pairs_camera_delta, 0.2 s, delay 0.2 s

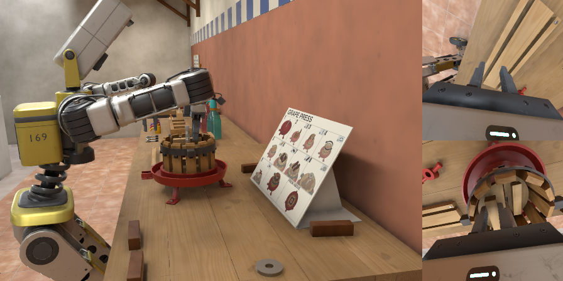R -57 -14 1277, -7 98 20, 15 21 -97, 23. L -266 -53 1584, 3 98 21, 91 -11 39, 34. Base. Camera 445, -3 -98 -22

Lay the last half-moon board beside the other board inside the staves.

R: position x=+1 y=+43 z=+10 rotation rx=+0.1 ry=+0.0 rz=+0.0 grip=-22 | base forward=+0 left=+0 turn_left=+0.0
